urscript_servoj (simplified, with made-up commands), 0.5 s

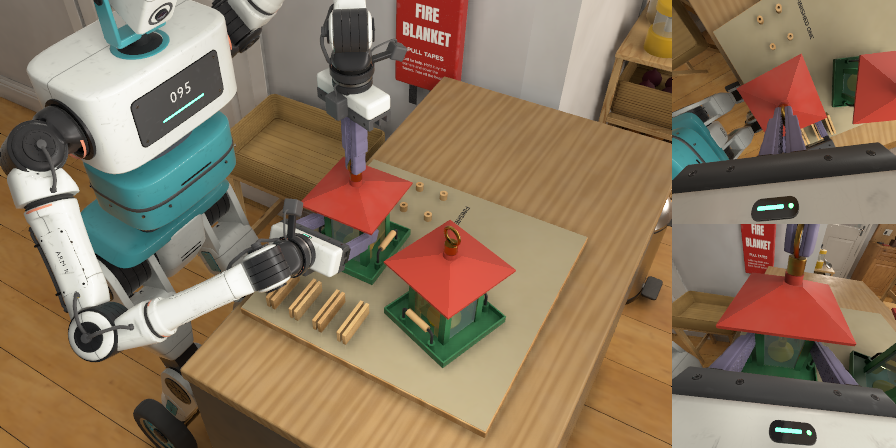R joints 42 22 -42 97 -88 68 -47, 444 78 957, -7 90 -44, 100 8 0, 89. L joints 139 21 -124 93 -45 79 130, 442 109 1085, 0 0 -100, 97 -23 0, 5. Torso joints 347. Base. Camera 1001 -635 1878, -45 54 -71, 80 60 -5
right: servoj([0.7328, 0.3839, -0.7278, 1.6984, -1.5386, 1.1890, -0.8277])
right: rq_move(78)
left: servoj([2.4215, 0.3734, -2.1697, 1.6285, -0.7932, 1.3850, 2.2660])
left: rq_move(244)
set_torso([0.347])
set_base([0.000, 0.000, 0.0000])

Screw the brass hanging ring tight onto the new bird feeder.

right: servoj([0.7342, 0.3834, -0.7277, 1.6976, -1.5372, 1.1906, -0.8274])
right: rq_move(98)
left: servoj([2.2848, 0.4437, -1.9739, 1.6292, -0.9414, 1.4982, 1.3093])
left: rq_move(255)
set_base([0.000, 0.000, 0.0001])
